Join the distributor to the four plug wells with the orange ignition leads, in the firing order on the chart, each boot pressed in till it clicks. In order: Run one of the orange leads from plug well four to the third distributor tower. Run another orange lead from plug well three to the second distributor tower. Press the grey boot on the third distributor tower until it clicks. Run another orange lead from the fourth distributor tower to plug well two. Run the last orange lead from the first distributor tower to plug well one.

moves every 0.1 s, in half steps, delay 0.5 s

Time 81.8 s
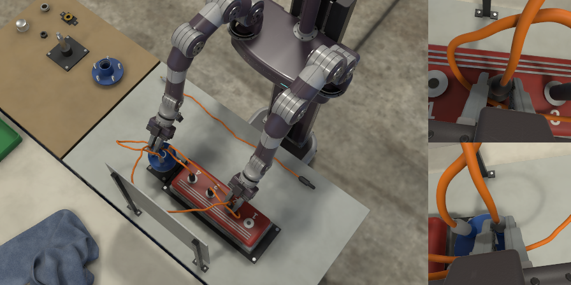C566 R437929431461572443418501557017e479823483 L510934377454575453428500570030e556826425

hold
hold
hold
L501500502
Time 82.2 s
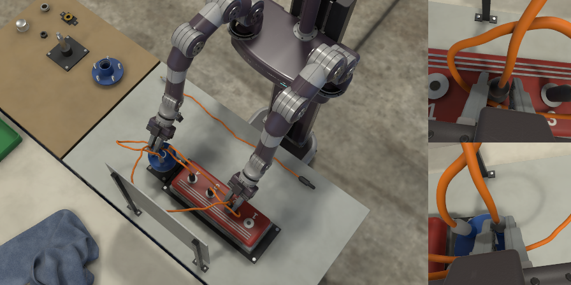C566 R437929431461572443418501557017e479823483 L510932377453574452428500570030e556825425

L501506502
L501516502
L503522501
L503526501
L503522501
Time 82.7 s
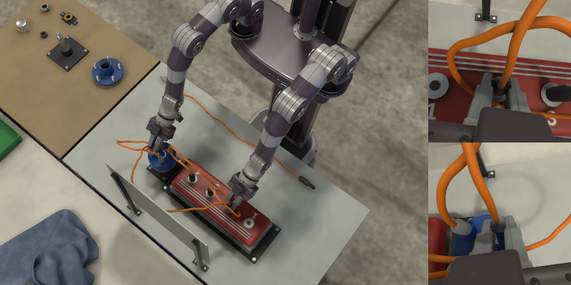C566 R437929431461572443418501557017e479823483 L510932377454574452428500569021e556825425

hold
L501522502
L501520502
L501512502
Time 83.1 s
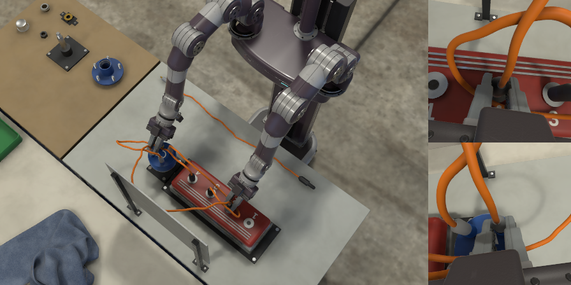C566 R437929431461572443418501557017e478823483 L510934377453574452428500570021e555826425

L501504502
L501498502
L501494502
hold
hold
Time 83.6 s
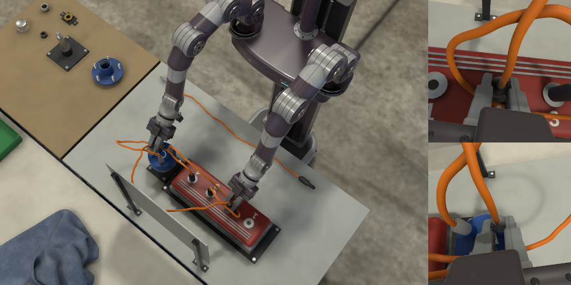C566 R437929431461572442418501557017e478823483 L510934377453573451428500569021e555827425

R502494503500500500515 L501494502500500500515
hold
hold
hold
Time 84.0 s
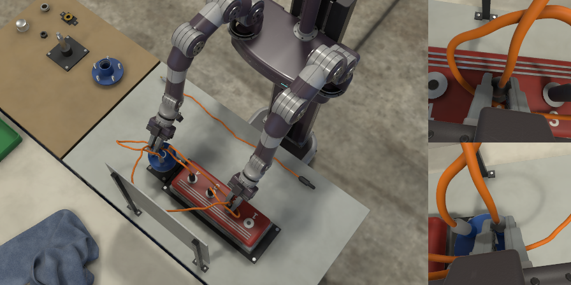C566 R437929431461572443418501557017e479823483 L510934377453574452428500570021e555826425

hold
hold
hold
hold
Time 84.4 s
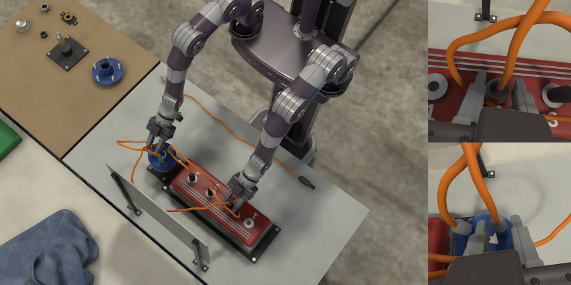C566 R437929432461572443418501557032e479822483 L510933377453574452428500570036e555826425

hold
hold
hold
L502498503
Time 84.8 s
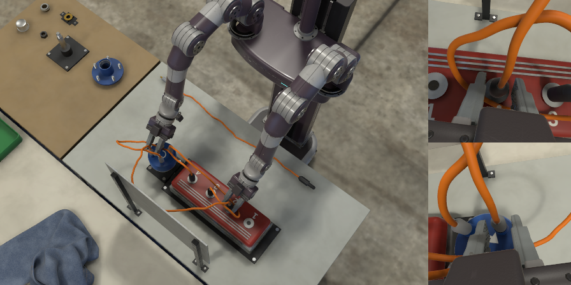C566 R437929431461573443418501557032e479822483 L510933377454574452428500570036e555826425

hold
hold
hold
R510482515 L510486510
R520466530503500501500 L519470521499502498500
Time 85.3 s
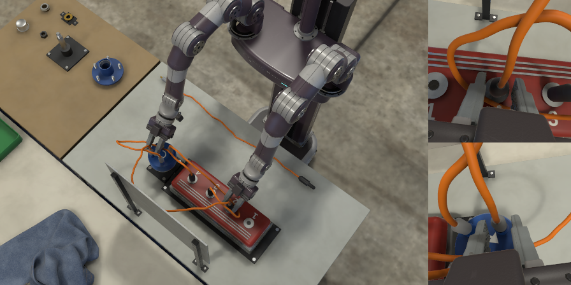C566 R437929431461573443418501557032e479822483 L510933377454574452428500569036e555826425

R531456544512492496500 L530458530503510491500
R541454556524484493520 L539456539506518481516
R548460566533478492500 L546462546511526473500
R554472575540474492500 L551468552512530468500
R554486582545474491500 L558480555512530465500
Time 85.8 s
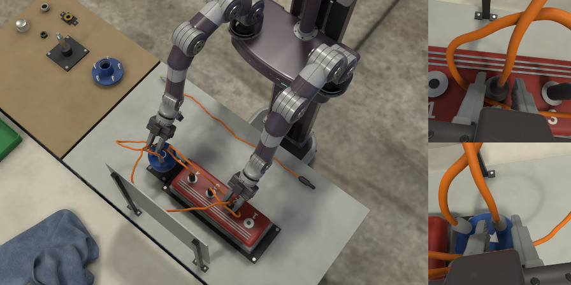C566 R438928432461573443418501557032e479821484 L511933378454575452428500570036e556824426

R550496587546474490500 L560490558511530463500
R540506594548474491500 L565500555513530462500
R524512598547474494500 L567504551512530460500
R511518600547476497500 L573512542509530460500
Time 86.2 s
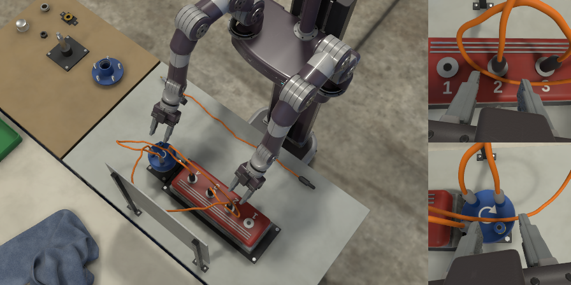C566 R446919444469582451412496548052e482807490 L518924386457581461437505578052e560812429

R502520601548476499500 L576516535508528458500
R491520599546474500500 L578518529508528458500
R485522598546474503500 L579520523505528458500
R479526597545472505500 L580524517502528457500
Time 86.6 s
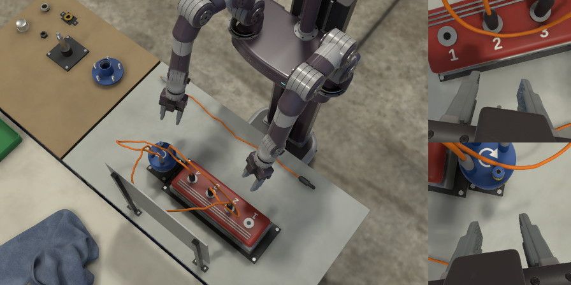C566 R456917462482595475405489527052e485797493 L531921398473593476458511590052e563803432

R476526592543472506500 L577524513499528457500
R475530590542470508500 L577528513498528458500
R477536589540468509500 L576532511496530459500
R477540586538466510500 L572538509496530459500
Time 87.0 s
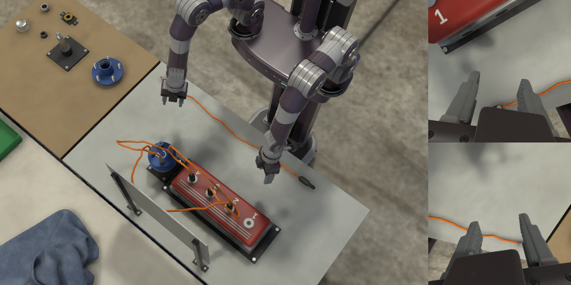C566 R456921482485599504401485505052e482798494 L546924405497599485482514597052e565802433

R476544582536466509500 L567540509494532460500
R477550579533464509500 L563546510493534461500
R479554575533462509500 L557550509491534462500
R482554566530462508500 L552550508492536464500
